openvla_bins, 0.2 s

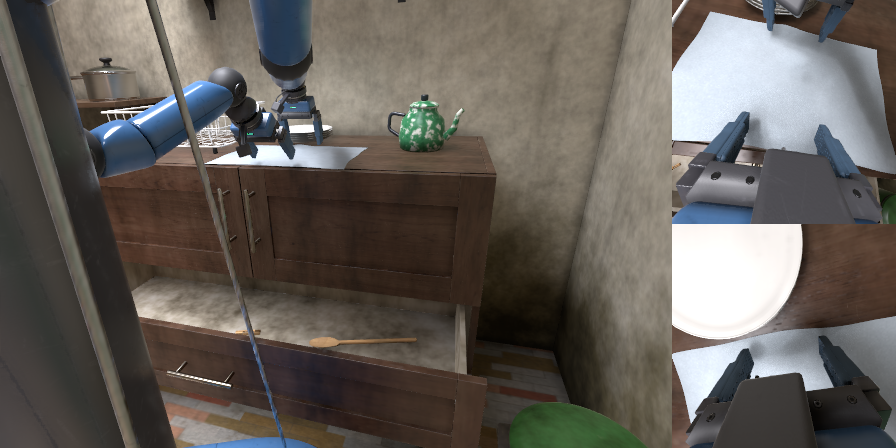R -98 -255 1116, 12 78 62, 95 8 -30, 94. L -161 -181 934, 24 40 88, 95 8 -30, 94. Base. Camera 1010, -4 -93 -38

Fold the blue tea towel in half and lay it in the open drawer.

127 136 132 128 128 128 146 128 136 131 130 128 128 146 128 128 128
